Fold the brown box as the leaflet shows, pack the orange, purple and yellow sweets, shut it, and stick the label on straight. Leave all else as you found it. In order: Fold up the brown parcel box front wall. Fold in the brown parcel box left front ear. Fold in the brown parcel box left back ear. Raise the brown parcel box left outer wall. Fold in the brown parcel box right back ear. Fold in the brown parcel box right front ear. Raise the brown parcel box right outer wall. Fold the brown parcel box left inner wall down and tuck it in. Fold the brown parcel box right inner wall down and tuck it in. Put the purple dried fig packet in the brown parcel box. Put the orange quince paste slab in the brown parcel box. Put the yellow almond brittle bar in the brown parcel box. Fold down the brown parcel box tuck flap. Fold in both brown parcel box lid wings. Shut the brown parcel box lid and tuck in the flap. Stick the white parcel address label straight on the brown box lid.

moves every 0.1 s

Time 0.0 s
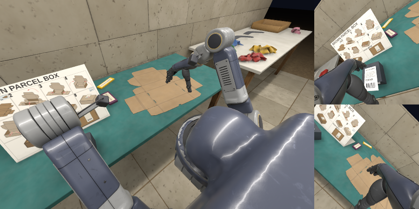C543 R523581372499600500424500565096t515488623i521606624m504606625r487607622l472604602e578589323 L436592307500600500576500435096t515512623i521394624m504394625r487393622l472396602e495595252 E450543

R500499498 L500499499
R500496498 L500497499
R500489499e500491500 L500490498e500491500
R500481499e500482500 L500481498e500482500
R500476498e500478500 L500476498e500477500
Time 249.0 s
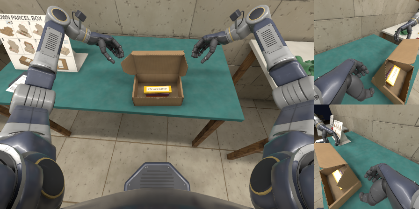C559 R548599379453579462449511585045t515517624i521577626m504577626r487577621l472579610e599572302 L451599379548579462450489414044t515483624i521424625m504423625r487423622l473421610e405581304 E500558

R492500498 L507500498
R485501498e497499502 L515501497
R479502497 L521502497
R475502496 L525502496
R475502496 L525501495
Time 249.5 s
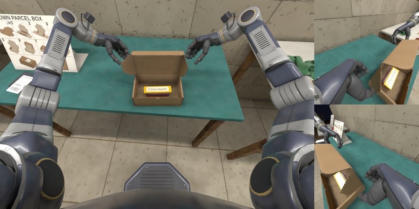C559 R541600378453579462449511585045t515517624i521577626m504577626r487577621l472579610e598574303 L458600378548579462450489414044t515483624i521424625m504423625r487423622l473421610e407584304 E500558

R479501495 L522500494e503503501
R482500493 L518500493
R484499491 L516499492
R485499491 L515499491
R487500491e500500500 L515499491t502500500
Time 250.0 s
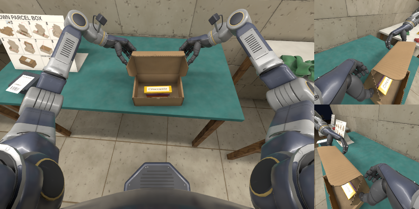C559 R531600375453579462449511585045t515517624i521577626m504577626r487577621l472579610e597576303 L469600375548579462450489414045t513484624i521424625m504423625r487423622l473421610e409586303 E500558

R488500493t501500500 L512500493t503499500
R491499494 L509499494
R495499495 L506499496t504498500
R498499498
Rt502501500 Lt505498500
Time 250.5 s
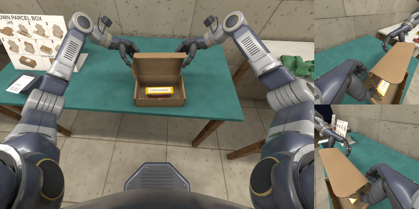C559 R526600373453579461449511585046t514516624i521577626m504577626r487577621l472579610e597576302 L474600373548579462450489414046t513484624i521424625m504423625r487423622l473421610e409587303 E500558

Rt503501500
Lt505497501
hold
R500499498
hold
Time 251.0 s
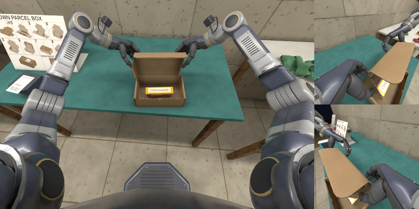C559 R526600373453579461449511585046t515516624i521577626m504577626r487577621l472579610e597576302 L474600373548579462450489414045t515484625i521424625m504423625r487423622l473421610e409587303 E500558

Rt502502500
Rt502502500 Lt504498499
R503500498 L497499499501498500500
R506500496500499500500 L492498500501497500500t504498499
R510499497499499499500t502501500 L489497503501496499500
R512499499499499499500t501501500m500497500r500498500 L489497506501496499500t502500500i500499500m500499500r500499500l500499500
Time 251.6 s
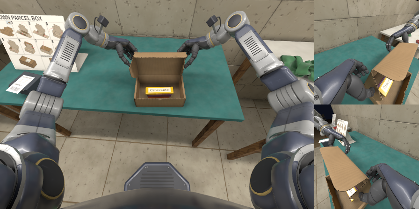C559 R529600372454579460448512585045t516517624i521577626m504577626r487577621l472579610e598576302 L470600374550579465454490412044t517482624i521424625m504423625r487423622l473421610e408588302 E500558

R513499501499499500500t500505499i500497499m500498499r500494500l500494500 L490498508501496500500
R512499502499498500500t499511498i499494499m500497499r500496500l500496500 L492497510501496500500t501501500i500498500
R509498502t500519496i499489498m500495498 L493498506502496500500t500503500i500498500m500498500r500498500l500498500
R504498501500499499500t501523494i499487498m500493498 L493499501502496500500
R499498500499499499500t499494502i500502501m500501501l500499500 L492500496501496499500t498503500m500499500
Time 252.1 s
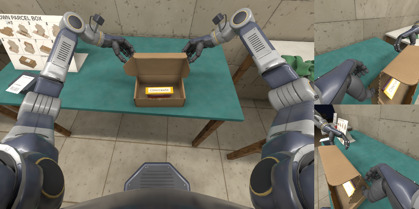C559 R534600374455579458446514583015t517538620i520566624m504570624r487573621l473575610e598575302 L466599378553580471460493409049t517485624i521421625m504421625r487420622l473418610e406588301 E500558

R496499499499498499500i501505502m500502502l500500499 L493500492501496499500t498501500
R495500498i501508502 L498501490
R493500496i500502500l500501500 L505502488t499500500e496505494
L506501491
Rt501499500 Lt499501500
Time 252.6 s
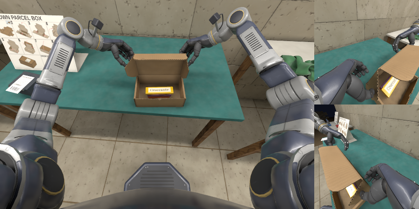C559 R531600373457579457445515582037t514522625i521573625m504573626r487573621l473576609e596574304 L466600374554580473463494407049t515485624i521421625m504421625r487420622l473418610e404591297 E500558

hold
hold
R498500499 L504500496t500501501
R495500499 L509502493
R493500499 L513502492t501501501
R494500499 L514501492
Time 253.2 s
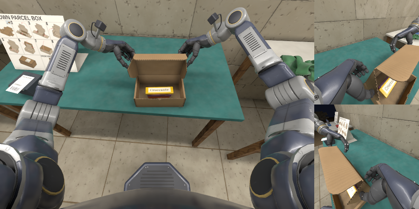C559 R530600373456579457445515582038t514520625i521573625m504573626r487573621l473576609e596574304 L469600372554580473463493407050t514486625i521421625m504421625r487420622l473418610e404592297 E500558

R495500498t502501499 L514501494t502500500
R496500498 L513500496
R497500499 L512500498
R498499499t502503500 L510499499t503500500
L507499499t503499499
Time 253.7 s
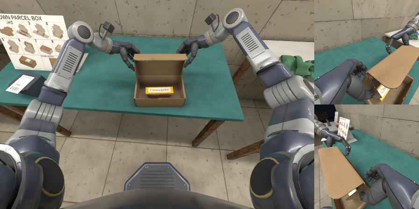C559 R528600373456579457445515582039t515519624i521573625m504573626r487573621l473576609e595575304 L476601370554580472462493408050t513487625i521421625m504421625r487420622l473418610e406593297 E500558

R499499499
Rt502503500 Lt504499500
Lt504499500
hold
hold
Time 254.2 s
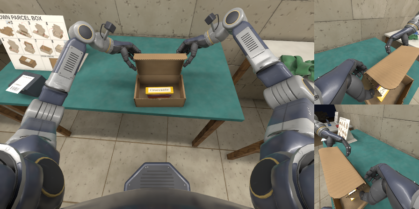C559 R528600373456579457445515582037t515521624i521573625m504573626r487573621l473576609e595575304 L477601370554580472462493408049t514486624i521421625m504421625r487420622l473418610e407593298 E500558

hold
R500502491505501501500 L501502492506500499500t504500500
R501504484511501503500 L501505485513500499500
R501506482513501504500t502503500 L501507482515499499500t504500501e494525473
R501506483513500504500t501502500 L501507483515500498500e496524472
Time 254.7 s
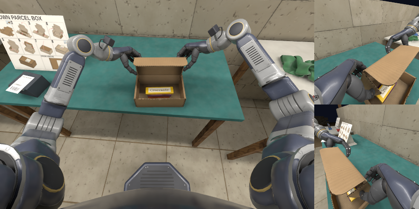C558 R528602368453583470446500584037t516522624i521573625m504573626r487573621l473576609e601581297 L477603366555582487463511408050t516486624i521421625m504421625r487420622l473418610e405601290 E500558

R500508484513500503500t501502501 L500509484515500498500t502499501
R500509485513500503500t501501501r500501500 L500510485514500499500
R500509486512500503500i501499500e506521477 L500510487513500499500t500499500
R500509488510499503500t501501500i501498500e504518479 L500510489512501499500
R500506492506499502500t501500500 L500506493508500499500t499499500
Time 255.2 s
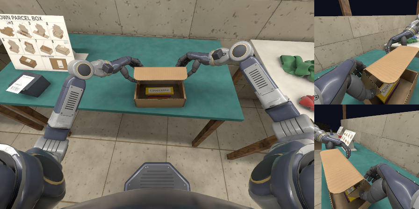C558 R528607362448584488446478581037t516522625i522574625m504573626r487573621l473576609e605593284 L477608360557582507463534414051t517487625i521420625m504421625r487420622l473418610e407614275 E500558

R499502497 Li499502500
Lt499498500
Rt500500499
R499501498501500500500i499498500 L500500499t499497499
R500504494504500501500 L500504494504500499500
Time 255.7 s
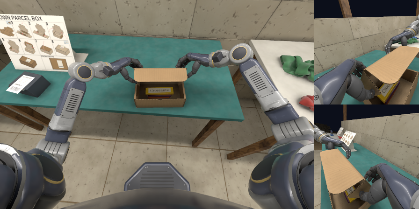C558 R528607362447584490446476581038t515521624i521573625m504573626r487574621l473576609e605595283 L477609360557581509463535414050t515486624i520421625m504421625r487420622l473418610e408615273 E500558

R501507490507499502500 L500508490509501499500i500501500
R501510488510498503500 L501510488512501498500
R500512488512498503500 L501513489513501498500i501502500
R500514489512498504500 L500514490514502497500
R500513490511498504500 L500513491513502497500t502497500
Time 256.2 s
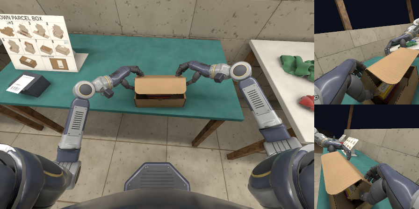C558 R528612358443582503446459574038t515520624i521573626m504573626r487574621l473576609e602607271 L477614355561576524463554424051t514486624i521420625m504421625r487420622l473418610e418626258 E500558

R500508494507499503500t501502500 L500508495508501498500i500503500
L501503498t503497501
hold
Rt501502500i500497500
hold
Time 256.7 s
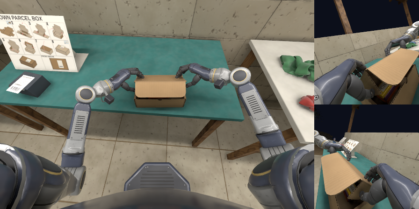C558 R528614356441580508447453570038t515520624i521573626m504573626r487574621l473576609e600611267 L477616355562573529464560429050t515486625i521421626m504421625r487420622l473418610e423628253 E500558

R500500499 L500500499499501501500t502498500m500499500
R504498501t501503500 L499498500496504503500
R509495503500500499500 L498497501493508505500t502499499i500501499r500499500
R514492509500499498500 L498496502491509506500
R516492516500497497500i500500499e509483519 L498496501490510507500t502500499l500499499
